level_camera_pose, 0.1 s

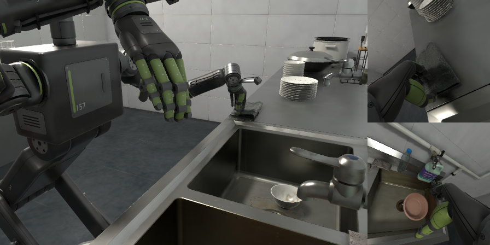R -37 140 460, 0 100 0, 61 0 -79, 96, tips 15 -12 123, 21 106 124, 4 106 125, -13 107 122, -28 104 102. L 254 424 1270, 2 100 4, -41 5 -91, 34, tips 16 -22 124, 21 -71 125, 4 -72 125, -13 -72 122, -28 -74 109. Camera 1248, 0 35 94, 100 1 0
R491535365500600500561500421096t500500500i500500500m500500500r500500500l500500500 L563606568502600504459505409034t500500500i500500500m500500500r500500500l500500500

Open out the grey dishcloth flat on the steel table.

L563606568502600504459505409035m500499500
